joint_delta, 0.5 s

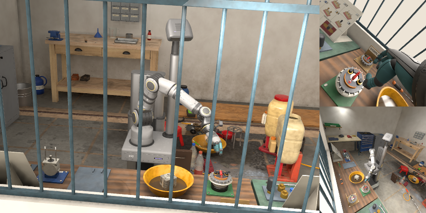R joints -29 19 34 102 -73 37 99, 398 420 982, 18 24 -95, 94 22 24, 23, tips 14 15 90, 13 64 92, 5 36 62. Torso joints 484. Base. Camera 1966 224 1796, -93 -6 -35, -9 99 5

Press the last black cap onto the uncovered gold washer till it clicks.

R503469493533474477542501t500499500i500500500m500500500 B500500500
